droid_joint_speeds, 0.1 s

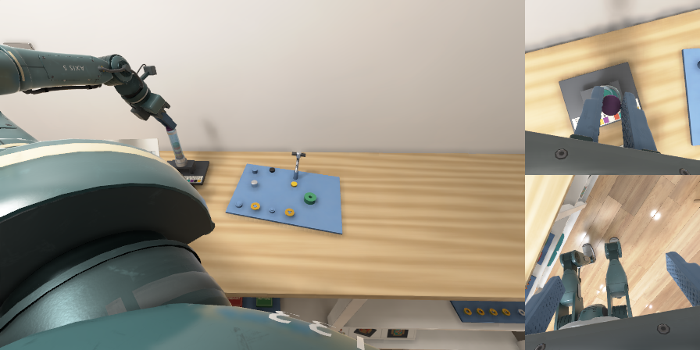R joints 135 46 -106 109 -55 97 -119, 372 -188 395, 0 0 -100, 0 -100 0, 110. L joints 46 114 -69 81 -59 47 -21, 305 717 214, 45 12 -88, 28 -96 1, 20. Torso joints 400. Base. Head 46 42. Camera 88 61 555, 52 54 -67, 72 -69 0

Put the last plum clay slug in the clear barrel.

[-0.01, -0.01, 0.00, -0.01, 0.00, 0.00, 0.00, 0.00, -0.01, -0.10, -0.04, -0.10, 0.01, -0.04, -0.05, 0.90, 0.000, 0.000, 0.000, 0.00, 0.00, 0.00]
